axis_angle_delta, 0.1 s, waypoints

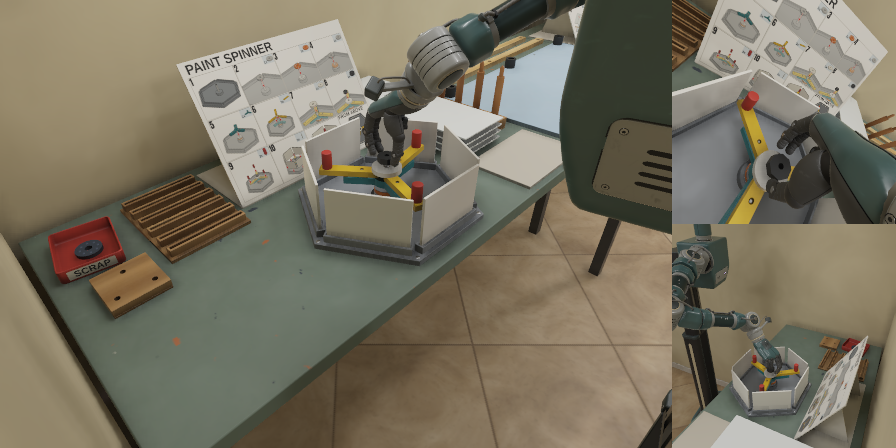R 449 -295 107, 0 1 -100, 91 -42 0, 42, tips 15 18 124, 24 75 125, 6 75 125, -10 41 63, -21 39 59. Base. Camera 70 386 529, 47 -64 -60, -82 -56 -5

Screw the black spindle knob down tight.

position: 0.0 -0.1 0.0; rotation: 0.02 -0.02 1.00 26.5; gripper: 4.2; thumb: 0.0 0.0 0.0; index: 0.0 0.0 0.0; middle: 0.0 0.0 0.0; ring: 0.0 0.0 0.1; little: 0.0 -0.1 0.0
base: 0.1 0.0 0.1
